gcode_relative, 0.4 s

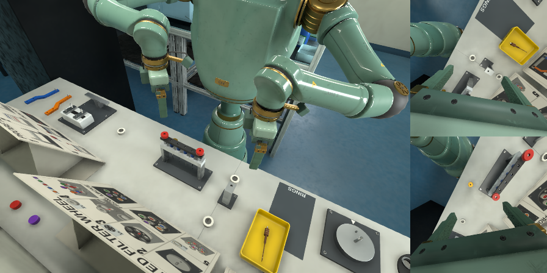R 412 -83 235, 1 0 -100, 69 72 1, 105. L 411 229 212, 1 0 -100, 93 37 1, 110. Base. Camera 809 280 642, -61 -31 -73, -50 87 5

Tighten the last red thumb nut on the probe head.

T1 G91 G1 X-14.8 Y-13.1 Z15.7 A0.3 B0.1 C0.0 S110.0
T2 G91 G1 X0.0 Y0.0 Z0.0 A0.0 B0.0 C0.0 S110.0
